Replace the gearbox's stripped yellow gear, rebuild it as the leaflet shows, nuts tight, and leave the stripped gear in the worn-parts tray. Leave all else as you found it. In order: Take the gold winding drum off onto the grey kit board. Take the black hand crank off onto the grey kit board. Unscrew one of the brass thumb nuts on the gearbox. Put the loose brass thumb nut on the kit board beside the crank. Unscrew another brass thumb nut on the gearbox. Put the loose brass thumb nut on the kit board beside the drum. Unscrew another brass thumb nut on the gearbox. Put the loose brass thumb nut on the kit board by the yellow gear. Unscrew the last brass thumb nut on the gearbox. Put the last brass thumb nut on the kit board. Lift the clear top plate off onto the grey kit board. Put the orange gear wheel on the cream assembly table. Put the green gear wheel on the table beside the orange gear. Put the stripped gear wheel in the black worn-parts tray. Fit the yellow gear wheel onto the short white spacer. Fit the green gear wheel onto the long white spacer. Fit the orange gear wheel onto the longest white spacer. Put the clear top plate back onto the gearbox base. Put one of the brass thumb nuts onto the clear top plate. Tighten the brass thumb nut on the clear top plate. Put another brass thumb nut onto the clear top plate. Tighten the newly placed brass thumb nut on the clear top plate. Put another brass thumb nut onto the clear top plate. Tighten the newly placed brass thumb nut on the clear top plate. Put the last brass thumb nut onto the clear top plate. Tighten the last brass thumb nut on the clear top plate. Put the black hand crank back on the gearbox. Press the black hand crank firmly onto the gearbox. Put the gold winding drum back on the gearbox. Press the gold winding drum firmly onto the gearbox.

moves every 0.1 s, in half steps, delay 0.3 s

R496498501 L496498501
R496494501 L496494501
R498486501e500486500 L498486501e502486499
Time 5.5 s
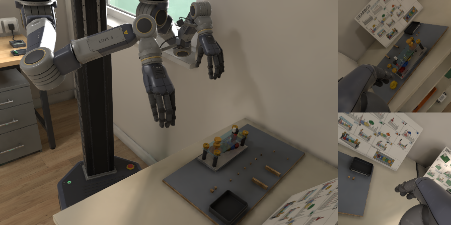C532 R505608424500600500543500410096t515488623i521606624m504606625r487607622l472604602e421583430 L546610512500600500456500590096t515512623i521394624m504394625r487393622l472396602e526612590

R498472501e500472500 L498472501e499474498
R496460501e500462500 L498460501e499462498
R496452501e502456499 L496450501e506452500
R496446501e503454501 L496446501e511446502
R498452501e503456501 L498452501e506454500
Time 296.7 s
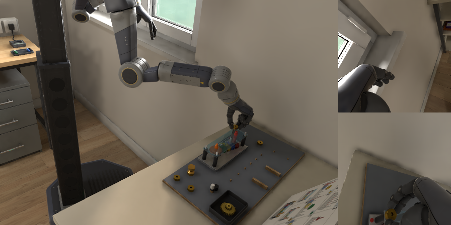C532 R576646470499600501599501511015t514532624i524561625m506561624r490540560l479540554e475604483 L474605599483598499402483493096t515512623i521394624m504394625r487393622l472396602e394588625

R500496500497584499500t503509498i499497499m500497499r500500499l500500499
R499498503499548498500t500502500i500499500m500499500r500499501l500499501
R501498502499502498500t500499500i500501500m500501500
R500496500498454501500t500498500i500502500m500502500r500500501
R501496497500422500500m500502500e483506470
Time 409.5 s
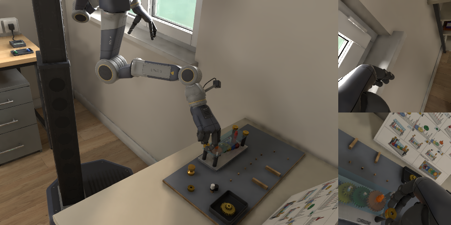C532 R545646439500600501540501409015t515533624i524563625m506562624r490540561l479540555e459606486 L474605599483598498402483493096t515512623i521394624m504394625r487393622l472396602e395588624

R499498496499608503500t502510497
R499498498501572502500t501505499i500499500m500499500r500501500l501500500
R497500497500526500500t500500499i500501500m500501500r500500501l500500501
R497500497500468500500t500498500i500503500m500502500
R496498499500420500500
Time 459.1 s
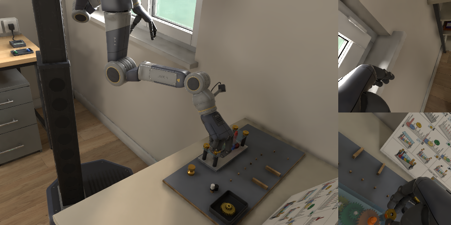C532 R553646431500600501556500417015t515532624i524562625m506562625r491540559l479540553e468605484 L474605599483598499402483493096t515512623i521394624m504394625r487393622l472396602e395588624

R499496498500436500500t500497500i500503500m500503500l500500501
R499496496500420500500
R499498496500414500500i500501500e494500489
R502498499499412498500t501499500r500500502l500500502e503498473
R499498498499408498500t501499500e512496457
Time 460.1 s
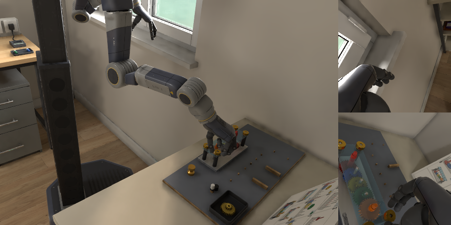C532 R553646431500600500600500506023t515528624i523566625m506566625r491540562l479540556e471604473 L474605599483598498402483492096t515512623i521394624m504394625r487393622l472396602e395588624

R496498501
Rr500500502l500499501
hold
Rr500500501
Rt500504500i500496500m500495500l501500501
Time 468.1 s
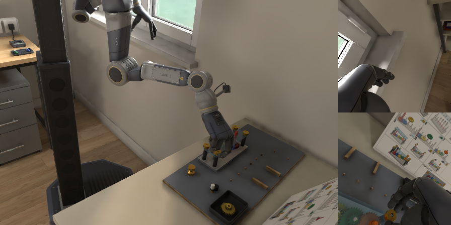C532 R553646430500600500571500430020t514529624i523564625m507564625r491541558l478541552e466605485 L474605599483598499402483493096t515512623i521394624m504394625r487393622l472396602e395588624

R499500503502408499500
R495500498502402499500
R496500499500394500500i500501500m500501500r500500502l501500502e543482425
R496500499500406500500t501503501i500498500m500497500r499500508l501498508
R496502499502448499500t501501500i501500500m500499499l501498507
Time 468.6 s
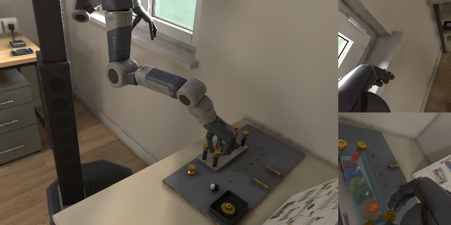C532 R553646431500600500600500508021t514528624i523563625m507565625r491541558l478541552e471604475 L474605599483598498402483493096t515512623i521394624m504394625r487393622l472396602e394588624

R496502501t502506499i500497500m500496499r499500504l500499503
Rt502511497i499495499m499495498r500501498l500501498
R496498501500514500500t502512496m499494498r500500497l501500497
R498496501501556502500t501512497i499494498m500494498r500500497l501501497
R498496501501592502500r500500497
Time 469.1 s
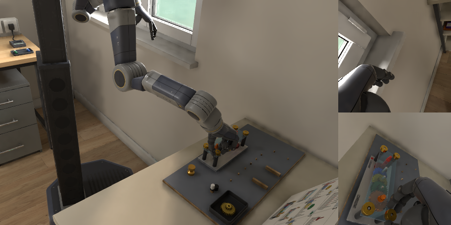C532 R553646431500600500587499550016t515531624i524562625m506562624r490541564l479539558e476601465 L474605599483598499402483493096t515512623i521394624m504394625r487393622l472396602e395588624

R500494500498602501500l500500498
R501494502497600499500r500500497l500500498
R500494500499592498500r500501497l500500498e478506551
R501494497499586498500
R501494497497586499500t503512497i499494499m499493498r500501498l500501498
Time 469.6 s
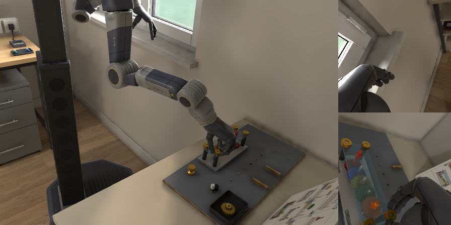C532 R553646431499600501597501475014t514531624i523561625m507561624r490541560l479540554e467605480 L474605599483598499402483493096t515512623i521394624m504394625r487393622l472396602e395588624

R499494498497588499500
R499496498497584499500t502510497i499496499m500495498r500501499e529498502
R497498499498554501500t500504499i500498499m500498499l500500501
R496500501500514500500t499500500i500501500m501501500r500500501l500499501
R497498499500470500500t500498500i500502500m500502500
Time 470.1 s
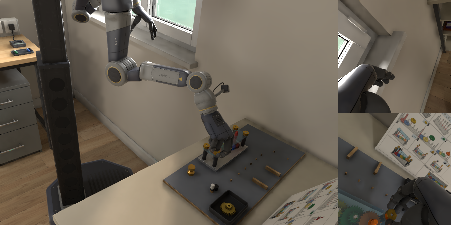C532 R553646430501600500549500413014t514531624i523560625m506560625r490542557l478541551e468605484 L474605599483598499402483492096t515512623i521394624m504394625r487393622l472396602e395588624

R497496499501436502500t500497500i500502500m500502500
R499496498500420500500
R501496497499416498500
R501498497499416498500t500501500i500501500m500501500e504498477
R500498500500412500500t501500500i500502500m500502500r500499504l501499502e512496457
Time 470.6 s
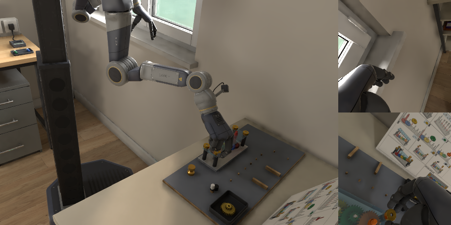C532 R553646431500600501574501433020t514528624i524563625m506564625r490542558l478540553e466605485 L474605599483598499402483493096t515512623i521394624m504394625r487393622l472396602e394588624

R496498499500406500500
R496500499500398500500r500499503l501499502
R496504501500394500500i500501500r500500502l500500502
R496504501502416499500t500499500r500500502l500500502
R496500499502460499500m500501500
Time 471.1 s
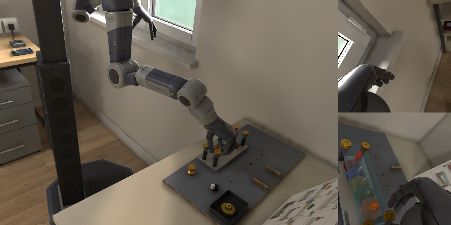C532 R553646430500600500599500514022t514528624i524565625m506566625r490541561l479539555e472604474 L474605599483598498402483493096t515512623i521394624m504394625r487393622l472396602e394588624

R496498501r500500502l500500502
Rr500500502e497498492
Rl500500502
R497498499500500500500r500500502
Rl500500502
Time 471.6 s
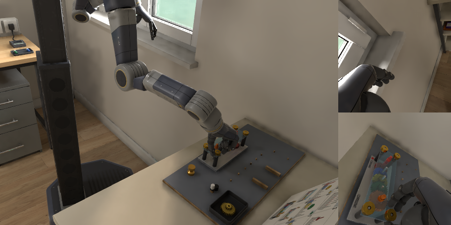C532 R553646431500600500586500550024t514527624i524566625m507566625r490541564l478539557e477601466 L474605599483598499402483493096t515512623i521394624m504394625r487393622l472396602e394588624

R500500500t501504500i500495500m500495500
R500502500
Rm500495500
R498500501500502500500t501500500i499500500m500500499
Rt501506499i499497499m500498499r500500499l501500499
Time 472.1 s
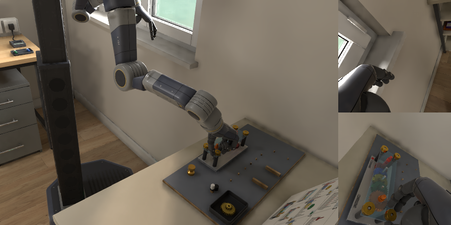C532 R553647430500600500586500550018t515529624i524562625m507563625r490541566l478539560e477601465 L474605599483598499402483493096t515512623i521394624m504394625r487393622l472396602e394588624

R498500501500502500500t501513496i499494498m499495498r500500497l501500497
R498498501500520500500t501516495i499493497m499493497
R498498501500552500500r499500497l501500497
R500496500500574500500t501515496i499492498m500493498r499500497l501501497
R500494500500582500500t502515495m500494498
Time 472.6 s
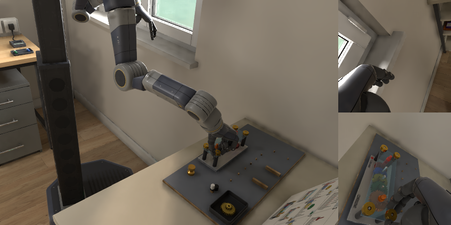C532 R553647430500600500590500544014t515531624i523561625m506561624r491541564l479539557e476601467 L474605599483598499402483493096t515512623i521394624m504394625r487393622l472396602e394588624

R500496500499582498500r500500497l500500498
R498498501499582498500i499493498r500501497l500500498
R498498501499564498500
R500498500497530499500m500493497r500501497l500501498
hold
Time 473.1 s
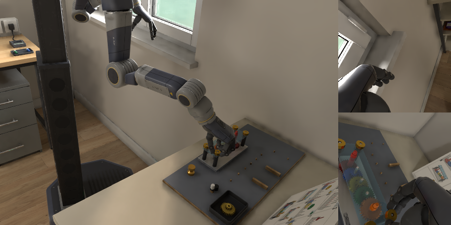C532 R553647431500600501596500470014t514532624i524560625m506561625r490541560l479539554e466605481 L474605599483598499402483493096t515512623i521394624m504394625r487393622l472396602e395588624

R499498498500500500500
Rr500501499l500501499
hold
hold
hold
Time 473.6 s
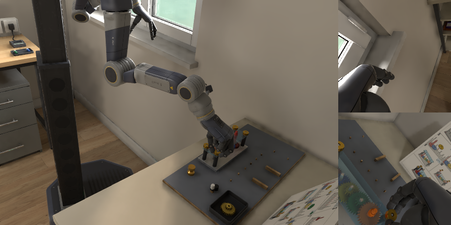C532 R553647431501600500591499458014t514531624i524560625m506560625r490542557l478541551e465605483 L474605599483598499402483493096t515512623i521394624m504394625r487393622l472396602e394588624

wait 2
R498498501500516500500
R498498501500532500500
R498498501500536500500
R498498501500534500500
R498498501500520500500
hold
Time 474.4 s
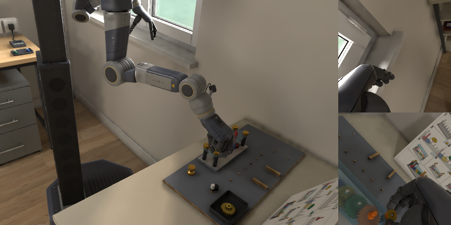C532 R553647431501600500581500442014t514531624i524560625m506560625r490542557l478541551e464605484 L474605599483598499402483493096t515512623i521394624m504394625r487393622l472396602e394588624

hold
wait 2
Rt504515496r500501499l500501500
hold
hold
R498498501500516500500
